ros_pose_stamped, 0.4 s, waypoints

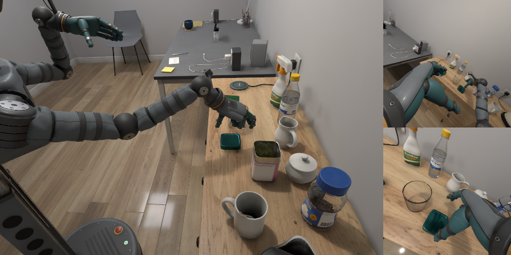R 641 -322 91, 16 14 -98, 73 -68 2, 96, tips 15 -12 123, 24 105 125, 7 107 125, -10 40 66, -21 39 59. L 401 64 382, 16 -86 -49, -99 -15 -6, 96, tips 15 12 123, 21 -106 124, 4 -106 125, -13 -107 122, -28 -104 102. Camera 137 -755 590, 47 64 -61, 77 -63 -7
right_pose: {position: {x: 0.6407, y: -0.3217, z: 0.0909}, orientation: {x: -0.911, y: -0.399, z: -0.101, w: 0.033}}
right_gripper: {position: 0.0960}
right_thumb: {thumb_x: 0.0149, thumb_y: -0.0124, thumb_z: 0.1228}
right_index: {index_x: 0.0239, index_y: 0.1046, index_z: 0.1247}
right_middle: {middle_x: 0.0065, middle_y: 0.1067, middle_z: 0.1255}
right_ring: {ring_x: -0.0100, ring_y: 0.0401, ring_z: 0.0658}
right_little: {little_x: -0.0212, little_y: 0.0386, little_z: 0.0592}
left_pose: {position: {x: 0.4010, y: 0.0638, z: 0.3818}, orientation: {x: 0.644, y: -0.573, z: 0.402, w: 0.309}}
left_gripper: {position: 0.0960}
left_thumb: {thumb_x: 0.0150, thumb_y: 0.0120, thumb_z: 0.1231}
left_index: {index_x: 0.0211, index_y: -0.1056, index_z: 0.1242}
left_middle: {middle_x: 0.0040, middle_y: -0.1062, middle_z: 0.1253}
left_ring: {ring_x: -0.0126, ring_y: -0.1069, ring_z: 0.1215}
left_little: {little_x: -0.0282, little_y: -0.1043, little_z: 0.1022}

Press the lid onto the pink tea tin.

right_pose: {position: {x: 0.6348, y: -0.3124, z: 0.0664}, orientation: {x: -0.922, y: -0.381, z: -0.071, w: 0.030}}
right_thumb: {thumb_x: 0.0149, thumb_y: -0.0121, thumb_z: 0.1226}
right_index: {index_x: 0.0241, index_y: 0.1055, index_z: 0.1241}
right_ring: {ring_x: -0.0100, ring_y: 0.0400, ring_z: 0.0658}
right_little: {little_x: -0.0207, little_y: 0.0388, little_z: 0.0585}
left_pose: {position: {x: 0.4012, y: 0.0641, z: 0.3817}, orientation: {x: 0.644, y: -0.573, z: 0.403, w: 0.308}}
